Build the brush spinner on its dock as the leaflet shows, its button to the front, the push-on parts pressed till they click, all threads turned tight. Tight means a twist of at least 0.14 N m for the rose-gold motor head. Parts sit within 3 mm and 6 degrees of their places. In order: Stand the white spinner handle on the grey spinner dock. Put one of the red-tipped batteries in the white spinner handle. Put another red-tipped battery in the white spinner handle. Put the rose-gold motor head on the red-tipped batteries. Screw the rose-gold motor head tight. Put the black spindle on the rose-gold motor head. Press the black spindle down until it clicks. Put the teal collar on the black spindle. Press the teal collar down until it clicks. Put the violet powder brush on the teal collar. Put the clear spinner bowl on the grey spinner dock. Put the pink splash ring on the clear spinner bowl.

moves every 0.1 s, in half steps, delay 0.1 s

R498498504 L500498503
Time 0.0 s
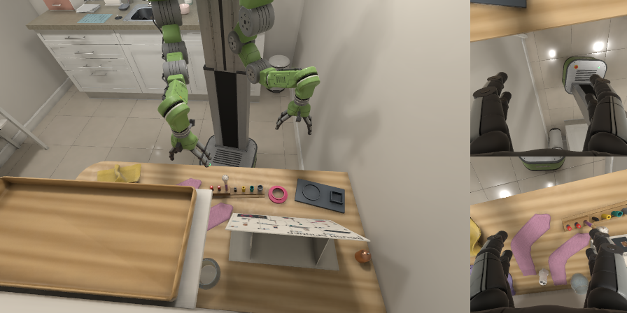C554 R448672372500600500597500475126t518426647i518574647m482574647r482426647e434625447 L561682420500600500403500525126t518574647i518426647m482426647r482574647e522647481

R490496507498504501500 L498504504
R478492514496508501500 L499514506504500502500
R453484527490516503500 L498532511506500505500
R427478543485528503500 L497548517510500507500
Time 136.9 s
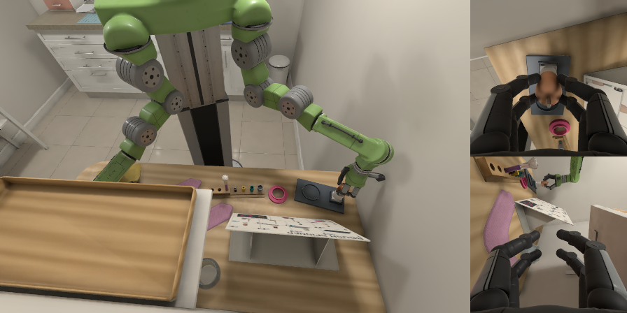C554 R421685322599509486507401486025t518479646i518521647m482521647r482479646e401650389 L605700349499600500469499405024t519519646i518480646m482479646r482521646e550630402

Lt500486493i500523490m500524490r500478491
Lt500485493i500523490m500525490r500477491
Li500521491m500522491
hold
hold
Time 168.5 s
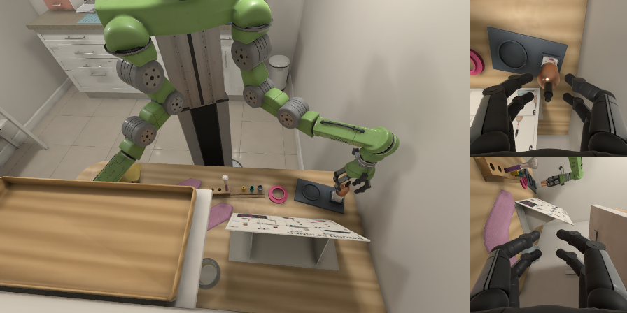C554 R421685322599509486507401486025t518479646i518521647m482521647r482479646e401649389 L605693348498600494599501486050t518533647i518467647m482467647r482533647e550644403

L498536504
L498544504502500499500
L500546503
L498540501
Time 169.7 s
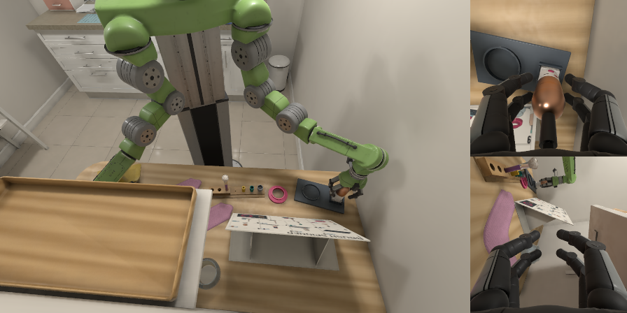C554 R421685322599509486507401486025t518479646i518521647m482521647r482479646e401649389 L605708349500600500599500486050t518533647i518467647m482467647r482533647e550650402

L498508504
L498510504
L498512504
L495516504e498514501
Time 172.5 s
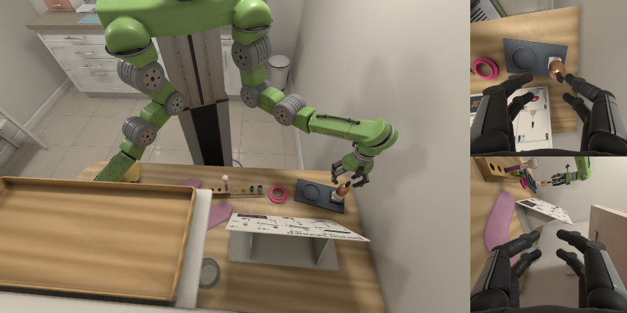C554 R421685322599509486507401486025t518479646i518521647m482521647r482479646e401650389 L597680349502600498596497473050t518533647i518467647m482467647r482533647e546640403

L376510516494552502500
L370526518495556506500
L370536518494556509500
L371540517497554512500
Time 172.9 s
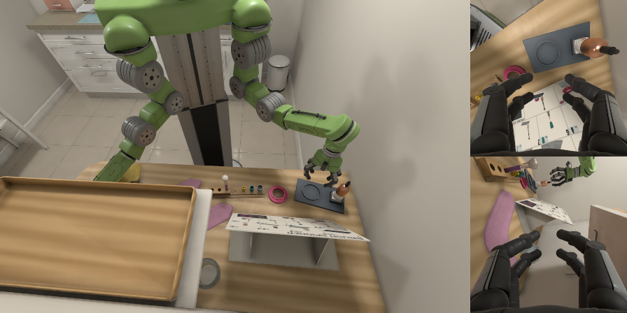C554 R420685322599509486507401486025t518479646i518521647m482521647r482479646e401649389 L571682352500600493580496440050t518533647i518467647m482467647r482533647e530645414

R501500502 L373542515498554514500e448532545
Re501504502 L374542517498554514500e458532540
L375544519497554517500
L374542520497552517500
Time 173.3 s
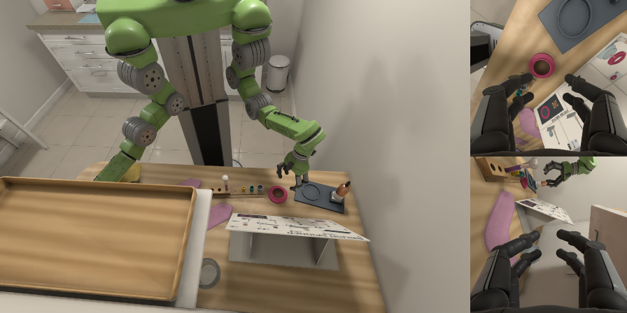C554 R421685322599509486507401486025t518479646i518521647m482521647r482479646e401650389 L545691355490599493552499414050t518533647i518467647m482467647r482533647e519652424

L374542520497552517500
L379542521497550517500
L389542521497546517500
L411540517496536515500
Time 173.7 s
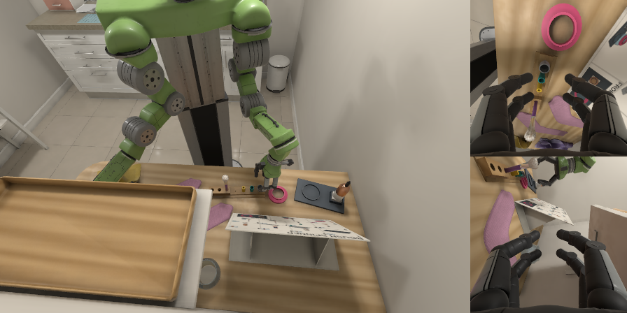C554 R421685322599509486507401486025t518479646i518521647m482521647r482479646e401650389 L519699358477597497518501402050t518533647i518467647m482467647r482533647e513657431

L436536514497526512500
L465528510499516508500
L486518505
L497508502
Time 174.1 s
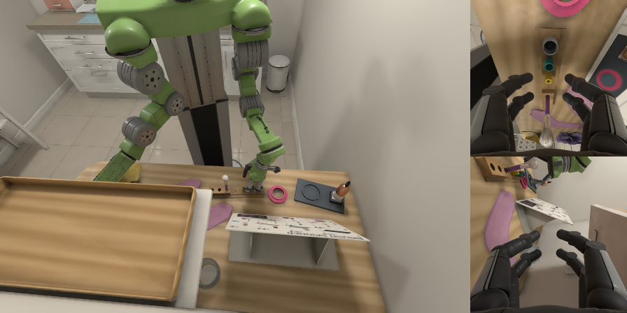C554 R421685322599509486507401486025t518479646i518521647m482521647r482479646e401650389 L507706360471596500501500400050t518533647i518467647m482467647r482533647e511661435

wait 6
L501500502
hold
hold
hold
L501502502t500495500i500505500m500505500r500495500
L501506502
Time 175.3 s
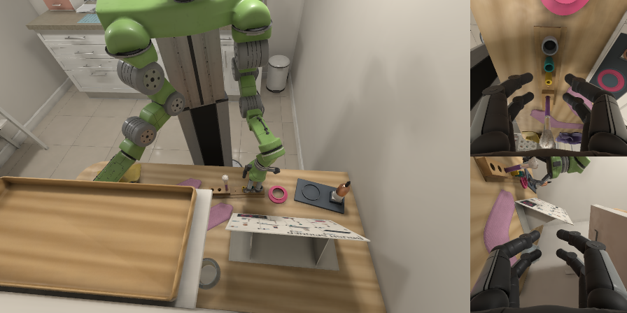C554 R421685322599509486507401486025t518479646i518521647m482521647r482479646e401650389 L507707360470595500501500400050t518533647i518467647m482467647r482533647e511662435

L500510503t500495500i500505500m500505500r500495500
L500514503t500496500i500505500m500505500r500495500
L501520502t500490497i500515496m500514496r500485496
L502524503t500498500i500502500m500502500r500498500
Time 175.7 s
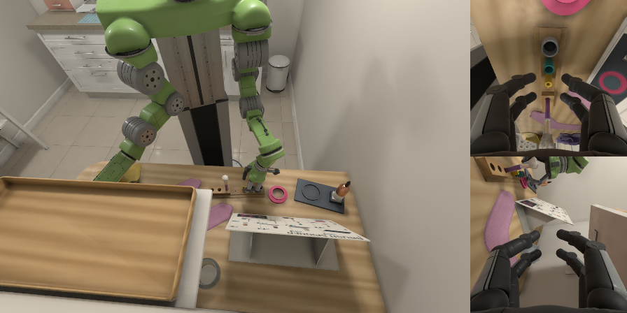C554 R421685322599509486507401486025t518479646i518521647m482521647r482479646e401650389 L507709360470595500501500400038t518527647i518472647m482472647r482528647e511663435

L501526502i500499500m500499500r500501500
L501526502499500498500
L500520503m500498501
L500512503
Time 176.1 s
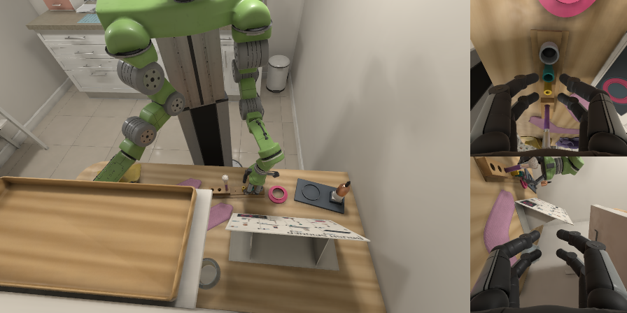C554 R421685322599509486507401486025t518479646i518521647m482521647r482479646e401650389 L507714360470596500501500400032t518525647i518476646m482476646r482524646e511665435

hold
L501500502
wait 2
Lt500488500i500512501
hold
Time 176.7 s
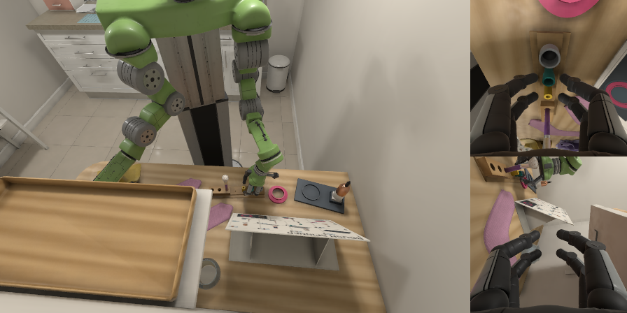C554 R421685322599509486507401486025t518479646i518521647m482521647r482479646e401650389 L507716360471596500501500400033t518525647i518475646m482475647r482525646e511666436

Li500510500
Li500506499
Lt500494499i500509498
Lt500492498i500512496
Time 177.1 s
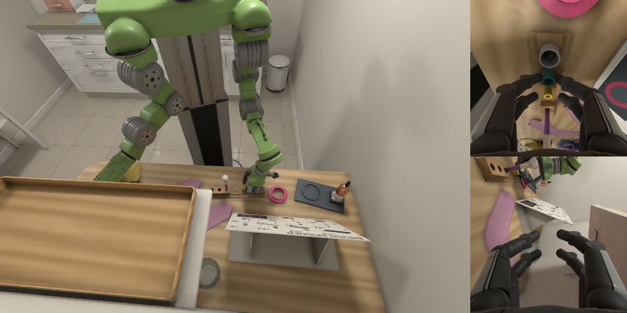C554 R421685322599509486507401486025t518479646i518521647m482521647r482479646e401650389 L507716360471596499501500400016t518515647i518483648m482475647r482525646e511666436

Lt500490496i500515494
Lt500489495i500517493
Lt500488494i500519491
Lt500487494i500520491
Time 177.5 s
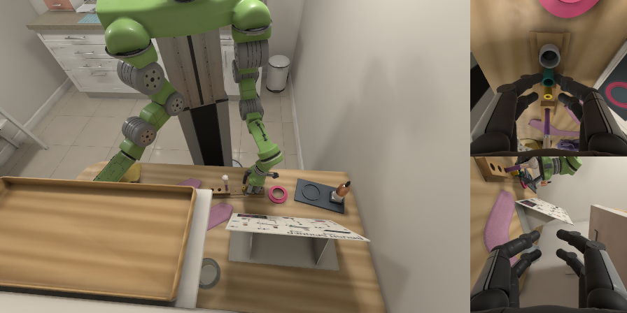C554 R421685322599509486507401486025t518479646i518521647m482521647r482479646e401650389 L507716360471596500501500400014t518514647i518484648m482475647r482525646e511666436

hold
hold
L500494503
L501486502
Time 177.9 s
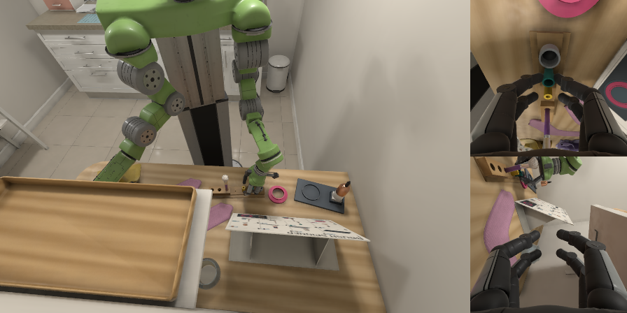C554 R421685322599509486507401486025t518479646i518521647m482521647r482479646e401650389 L507716360471596500501500400013t518514647i518485647m482475647r482525646e511666436

L504474502
L510464500500496500500
L528452494502486499500
L548442488502476499500
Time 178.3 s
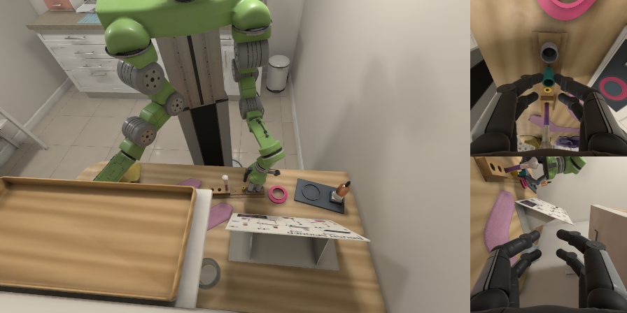C554 R421685322599509486507401486025t518479646i518521647m482521647r482479646e401650389 L509710360471596499503500400013t518514647i518485647m482475647r482525646e511664435

L575440480500464497500
L597442477502456496500
L613446475502448496500
L620450478500444497500
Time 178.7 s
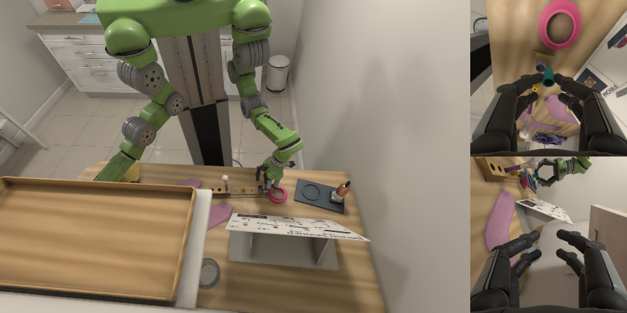C554 R421685322599509486507401486025t518479646i518521647m482521647r482479646e401650389 L526698355474596492531501405013t518514647i518485647m482475647r482525646e514658430

L622452481499442496500
L623454482499442496500
L624456484499442498500
L627456485499440498500
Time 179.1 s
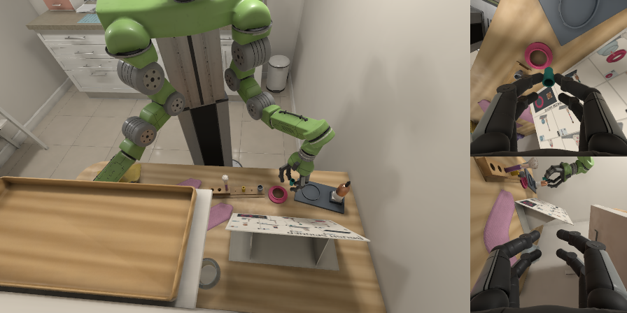C554 R421685322599509486507401486025t518479646i518521647m482521647r482479646e401650389 L551688351480597483567500425013t518514647i518485647m482475647r482525646e521651423

L627456485499440498500
L627456487499440498500
L625456489497440500500
L625458489496440498500
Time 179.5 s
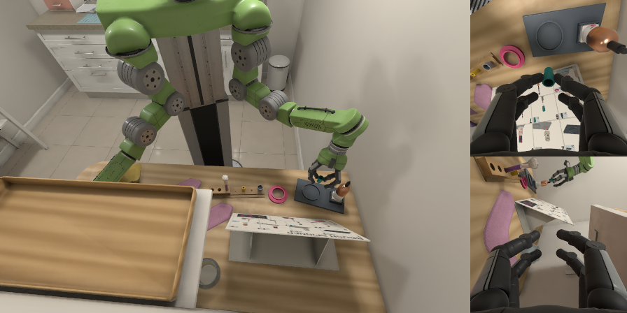C554 R421685322599509486507401486025t518479646i518521647m482521647r482479646e401650389 L578679348489596476592501460013t518514647i518485647m482475647r482525646e533645416

L613466490496446498500
L597476491497452500500
L571490493499464498500
L545502494498478497500
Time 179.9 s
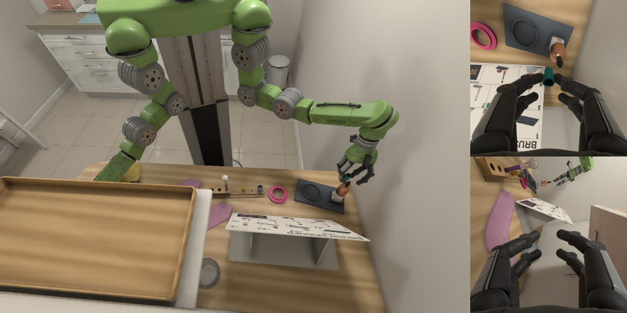C554 R421685322599509486507401486025t518479646i518521647m482521647r482479646e401650389 L601673346498596472600501496013t518514647i518485647m482475647r482525646e546638410

L520510498498490497500
L506510501499496498500
hold
hold
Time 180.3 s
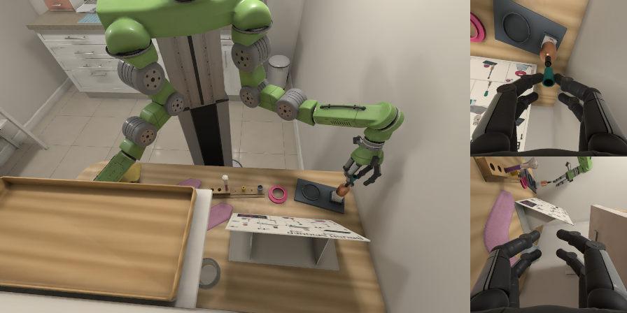C554 R421685322599509486507401486025t518479646i518521647m482521647r482479646e401650389 L606675345500596471600501504013t518514647i518485647m482475647r482525646e548638409

hold
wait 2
L497498502
hold
L498498501
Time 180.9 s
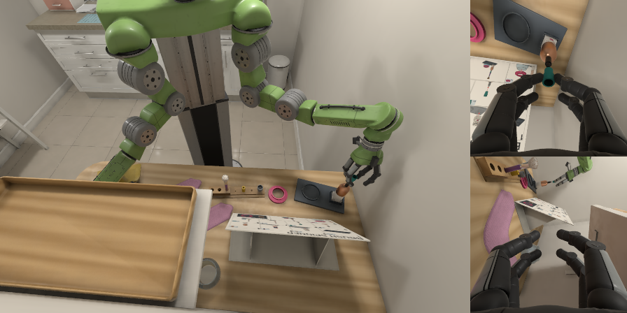C554 R421685322599509486507401486025t518479646i518521647m482521647r482479646e401650389 L605675345501596471600500503013t518514647i518485647m482475647r482525646e548639409

hold
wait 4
L498500504
L497504507
L497508507498500501500
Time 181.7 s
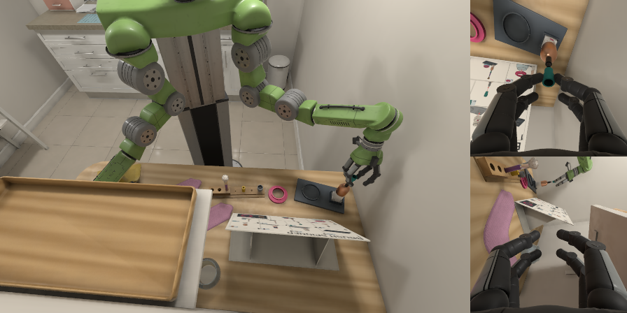C554 R421685322599509486507401486025t518479646i518521647m482521647r482479646e401650389 L605675345501596471600500503013t518514647i518485647m482475647r482525646e548639409

L499508506
L500508503
L498508501
L498508501
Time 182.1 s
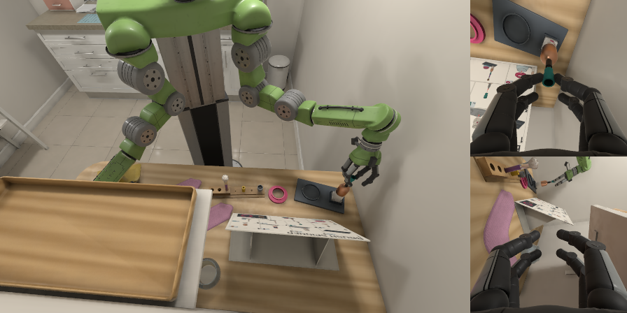C554 R421685322599509486507401486025t518479646i518521647m482521647r482479646e401650389 L605677346500596471600501503013t518514647i518485647m482475647r482525646e548640410

L498508501
L500508503
L500508503
L500506503
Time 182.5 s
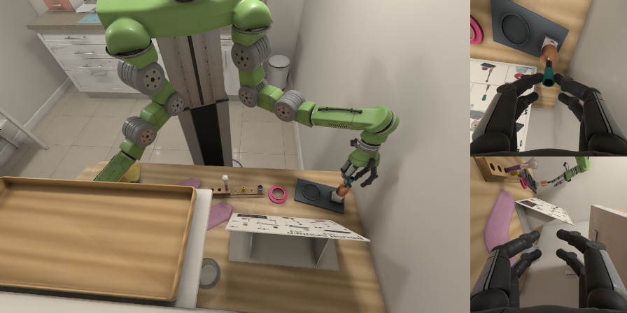C554 R421685322599509486507401486025t518479646i518521647m482521647r482479646e401650389 L605679346500596471600501503013t518514647i518485647m482475647r482525646e548641410

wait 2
Lt500499500i500501500
Lt500500501i500501500
Lt500501500i500499500m500499500r500501500
L498502501t500501499m500498500r500502500
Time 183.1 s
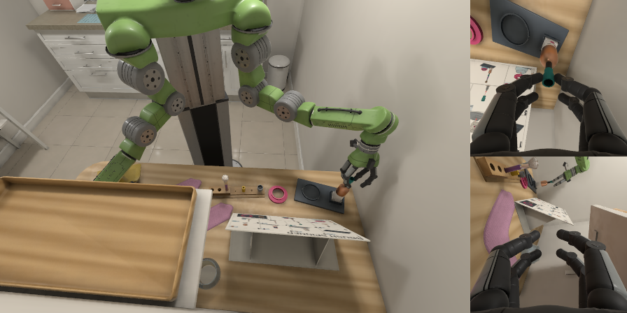C554 R421685322599509486507401486025t518479646i518521647m482521647r482479646e401650389 L605680346500596471600501503016t518515647i518483648m482475647r482525646e547642410

Lt500502499i500498499m500497500r500503500
Lt500502500i500498500m500496500r500504500
Lt500512500i500488499m500492500r500509500
Lt500516500i500484500m500488500r500513501
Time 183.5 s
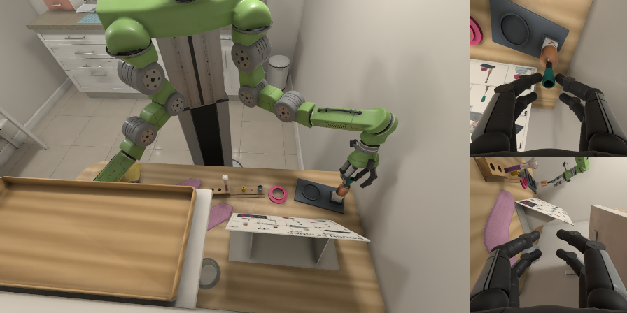C554 R421685322599509486507401486025t518479646i518521647m482521647r482479646e401650389 L605680346500596471600501503019t518517647i518482647m482472647r482528646e547642410

Li500487500m500491500r500510501
Li500493500m500496500r500504500
L500498503m500501500r500499500
Lm500504500r500497500
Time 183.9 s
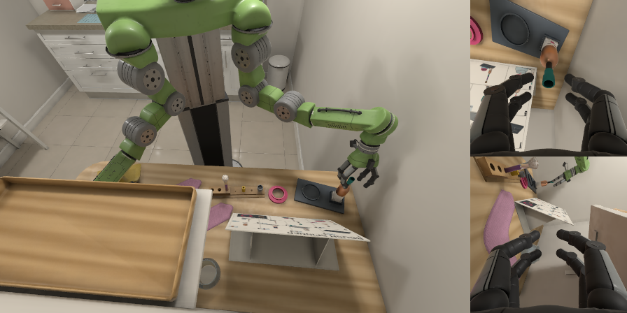C554 R421685322599509486507401486025t518479646i518521647m482521647r482479646e401650389 L605680346500596471600501503049t518533647i518468647m482462647r482539647e547642410

Lm500505500r500496500
L500500503r500496500
L498504504504500499500
L497508507512500499500
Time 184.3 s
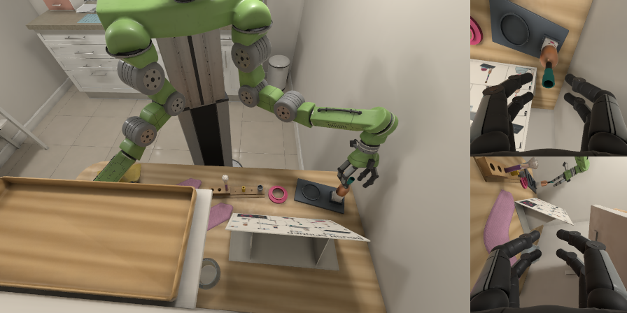C554 R421685322599509486507401486025t518479646i518521647m482521647r482479646e401650389 L605680346500596471600501503051t518533647i518467647m482466647r482535647e547642410

L497510507519500499500
L497514507524500500500
L500518507527500500500
L499520508527500500500
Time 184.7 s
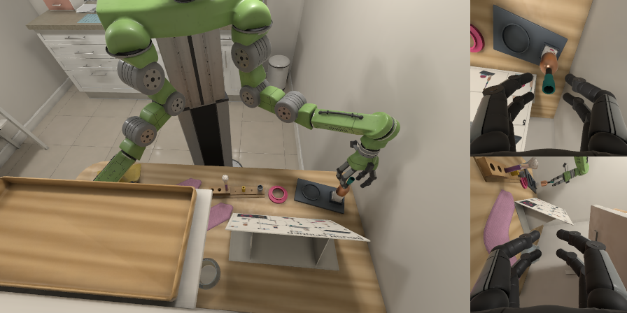C554 R421685322599509486507401486025t518479646i518521647m482521647r482479646e401650389 L605683347501599483600500503051t518533647i518467647m482467647r482534647e548640407

L499524508522500499500
L498530504514500499500
L498538504507500500500
L498542504
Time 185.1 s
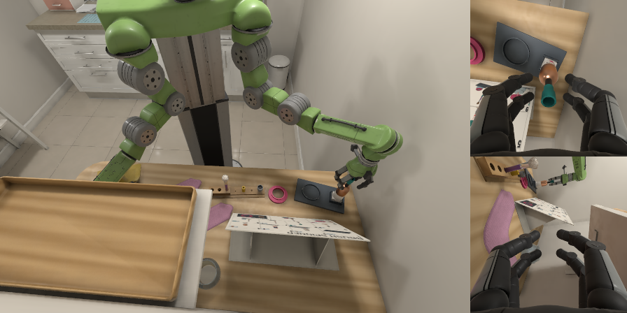C554 R421685322599509486507401486025t518479646i518521647m482521647r482479646e401650389 L605688348500600499600500503051t518533647i518467647m482467647r482534647e550638402

L500546503
L500544503
L498536501
L498524501
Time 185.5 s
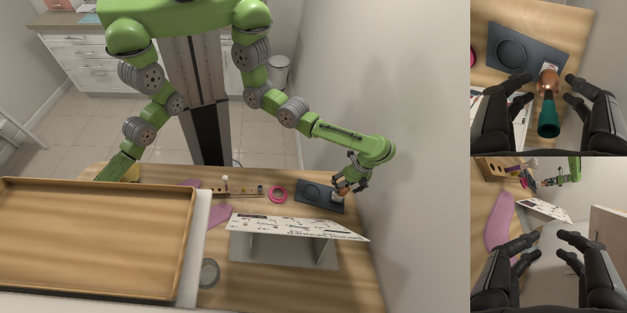C554 R421685322599509486507401486025t518479646i518521647m482521647r482479646e401650389 L605698349500600500600500503051t518533647i518467647m482467647r482534647e550643402

L498514501
hold
hold
hold
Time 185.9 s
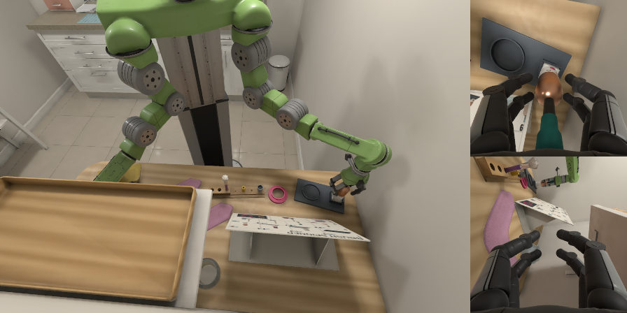C554 R421685322599509486507401486025t518479646i518521647m482521647r482479646e401650389 L605702349500600500600500503051t518533647i518467647m482467647r482534647e549645402

L500500503
L500504503
L498506504
L497508502
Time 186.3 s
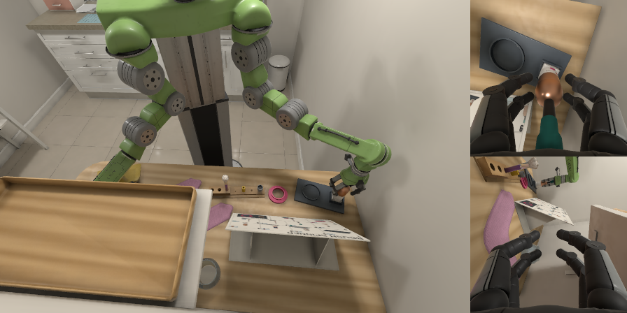C554 R421685322599509486507401486025t518479646i518521647m482521647r482479646e401650389 L605702349500600500600500503051t518533647i518467647m482467647r482534647e549645403

L497508502
L498510504
L496514505
L496518505
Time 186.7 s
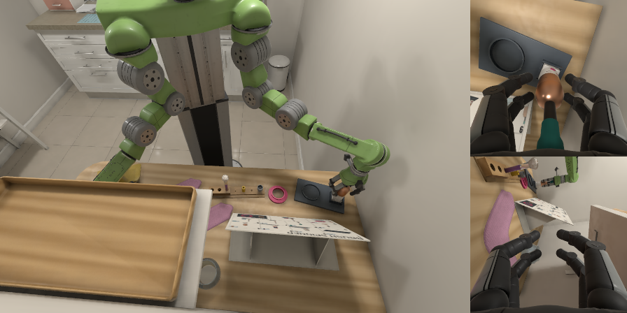C554 R421685322599509486507401486025t518479646i518521647m482521647r482479646e401650389 L605703349501600499600499503051t518533647i518467647m482467647r482534647e549646403

L496520505
L496524505
L496528505
L496530505
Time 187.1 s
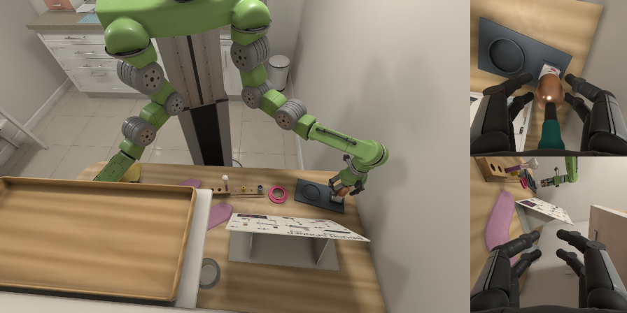C554 R420685323599509486506401486025t518479646i518521647m482521647r482479646e401650389 L604703349501600499600499503051t518533647i518467647m482467647r482534647e549646403

L495534506
L494538509
L503502500501500502500
L501502502
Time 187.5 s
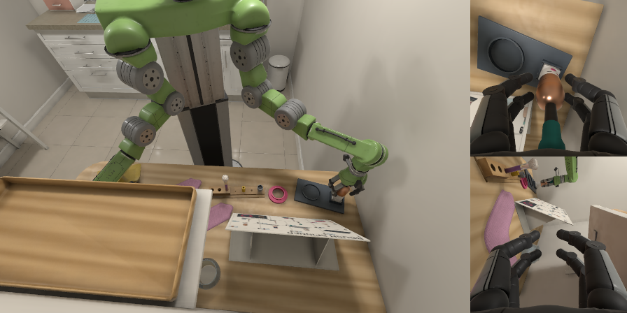C554 R420685323599508486506401486025t518479646i518521647m482521647r482479646e401650389 L604703349501600499600499503051t518533647i518467647m482467647r482534647e549646403

hold
L500504503
hold
hold
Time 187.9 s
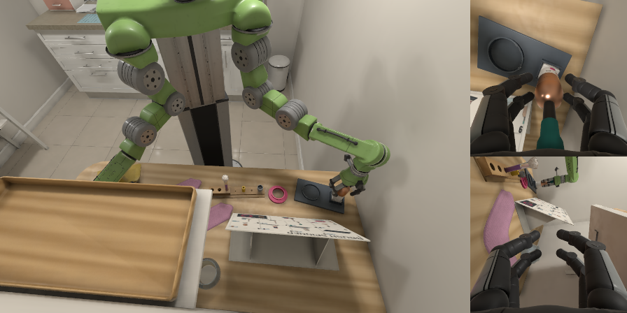C554 R421685322599509486507401486025t518479646i518521647m482521647r482479646e401650389 L605703349501600499600499503051t518533647i518467647m482467647r482534647e549646403

hold
L500498503501500502500
L498488504
L500466503
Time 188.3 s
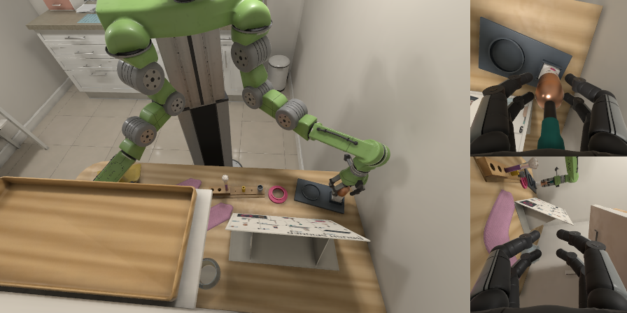C554 R421685322599509486507401486025t518479646i518521647m482521647r482479646e401650389 L605703349500600499600500503051t518533647i518467647m482467647r482534647e549646403

L501440502
L501414502
L497400502
L483402500502508503500
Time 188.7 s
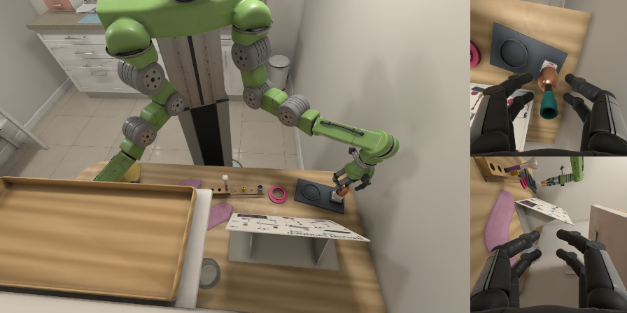C554 R421685322599509486507401486025t518479646i518521647m482521647r482479646e401650389 L605689349501600499600499503051t518533647i518467647m482467647r482534647e549640402

L463414497502516506500
L433440492499530513500
L404470490498544518500
L383504491498554524500e461498508
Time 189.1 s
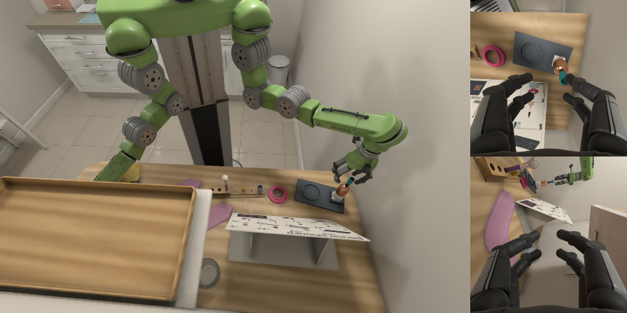C554 R421685322599509486507401486025t518479646i518521647m482521647r482479646e401650389 L595674348495600499599505488051t518533647i518467647m482467647r482534647e547630402

L371528492497558530500e459516508
L367546493495560534500e461524508
L369554493493560535500
L371560499490558534500
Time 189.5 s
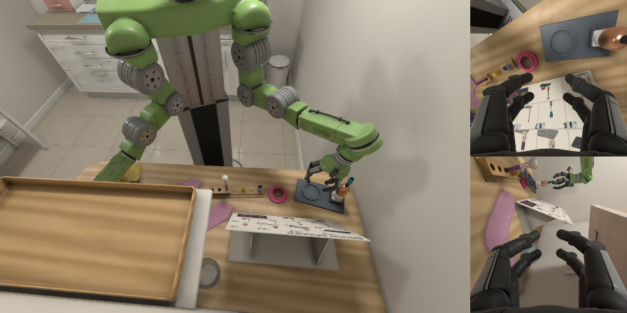C554 R421685322599509486507401486025t518479646i518521647m482521647r482479646e401650389 L568680345476597502583522449051t518533647i518467647m482467647r482534647e538632404

L369558503489556533500
L367554510487554529500
L364548517484552526500
L363538525481550521500
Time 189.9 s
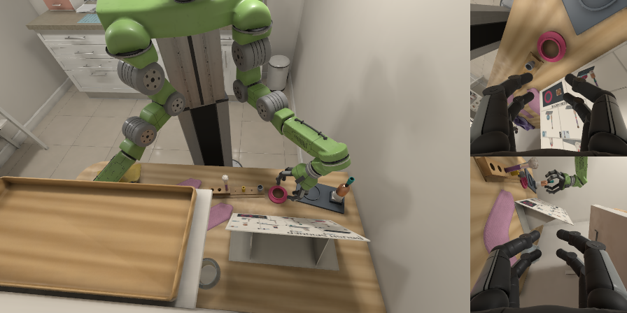C554 R421685322599509486507401486025t518479646i518521647m482521647r482479646e401650389 L541691346458590508551530419051t518533647i518467647m482467647r482534647e530638407

L361530534480550517500
L362518538478544511500
L363508542476538505500
L366498543474532502500
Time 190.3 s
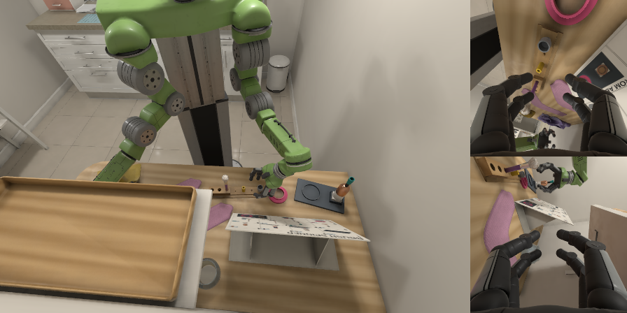C554 R421685322599509486507401486025t518479646i518521647m482521647r482479646e401650389 L512696352454588509519520404051t518533647i518467647m482467647r482534647e518646418

L372492541474526499500
L396496533479518498500
L422504525484512499500
L451508514491506501500
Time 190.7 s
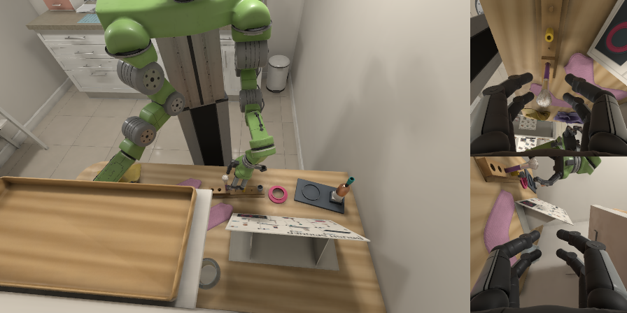C554 R420685322599509486507401486025t518479646i518521647m482521647r482479646e401650389 L488695359457590502503503400051t518533647i518467647m482467647r482534647e511652433

L476510508
L492506503498500501500
L500502503498500501500
hold
